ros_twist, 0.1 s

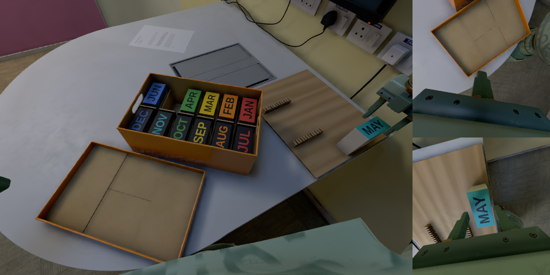R 376 -553 128, 0 0 -100, -96 -28 0, 56. L 338 325 224, -8 -24 -97, -95 -27 14, 0. Base. Head -11 57. Camera 162 -14 543, 53 -11 -84, -20 -98 0

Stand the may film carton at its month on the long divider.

right_twist: {linear: {x: -0.004, y: -0.001, z: -0.018}, angular: {x: 0.00, y: 0.00, z: 0.00}}
right_gripper: {position: 0.056}
left_twist: {linear: {x: 0.000, y: 0.000, z: 0.000}, angular: {x: 0.00, y: 0.00, z: 0.00}}
left_gripper: {position: 0.000}
cmd_vel: {linear: {x: 0.000, y: 0.000}, angular: {z: 0.00}}
head: {pan: 0.00, tilt: 0.00}
